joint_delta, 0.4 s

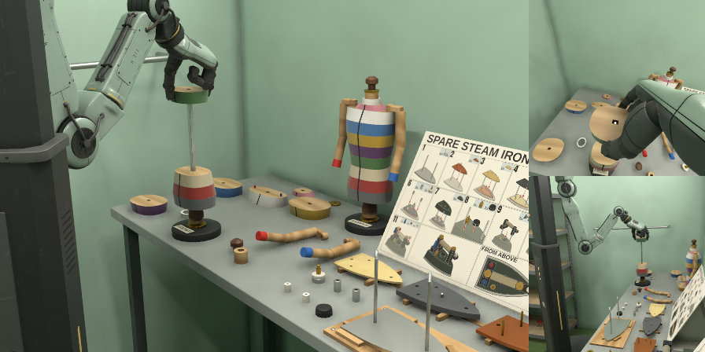R joints 32 7 133 0 -97 36, 522 -229 359, 35 20 -92, 50 -87 0, 49, tips 20 10 149, 19 101 150, 8 54 76, -13 51 67. Torso joints 760. Base. Camera -1074 -469 598, 96 4 -27, 4 -100 -2

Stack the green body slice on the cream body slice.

R501470477503552497485t501521498i503479498m500499501r500500500 B500500500
